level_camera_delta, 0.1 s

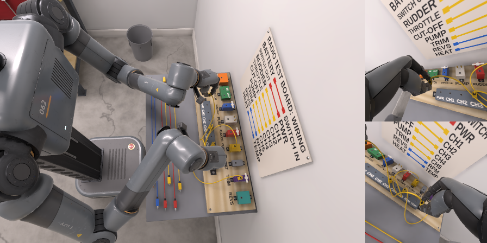R 120 687 152, -8 100 5, 99 7 13, 0, tips 18 36 124, 24 58 125, 6 45 63, -14 43 56. L 139 693 416, 14 99 -1, -78 11 -62, 0, tips 16 -36 124, 24 -57 126, 6 -45 63, -14 -43 56. Base. Camera 850, 5 92 38, 100 -5 0

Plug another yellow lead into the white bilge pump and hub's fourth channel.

R515505536518496504500t504515495i499486494m500500501r500500500 L530502484484495493500t507471488i498530485m500500501r500500500
